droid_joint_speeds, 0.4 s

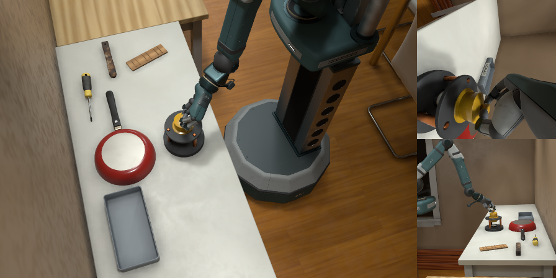R joints -20 37 128 -39 -57, 568 165 133, 60 -32 -74, 47 88 1, 5, tips 18 31 107, 18 57 109, 6 45 62. Torso joints 755. Base. Camera 793 875 1293, -21 -46 -87, -92 39 2

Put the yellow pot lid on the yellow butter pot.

[0.00, 0.00, 0.01, -0.01, 0.00, 1.00, 0.000, 0.000, 0.000, 0.000, 0.000, 0.000, 0.000, 0.000, 0.000, 0.000, 0.000, 0.000, 0.000]
